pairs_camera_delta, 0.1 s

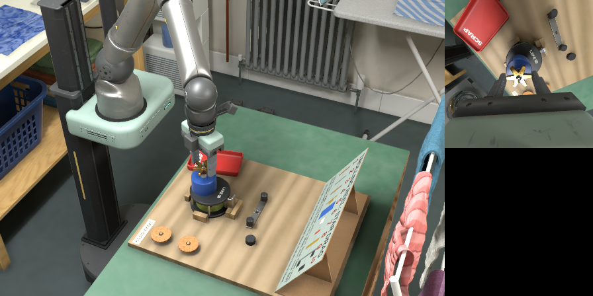R -48 44 1541, 1 76 65, 65 49 -58, 55. Camera 1190, -1 -76 -65

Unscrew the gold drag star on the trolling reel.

position x=+0 y=+0 z=+0 rotation rx=+0.0 ry=+0.0 rz=+0.0 grip=-35
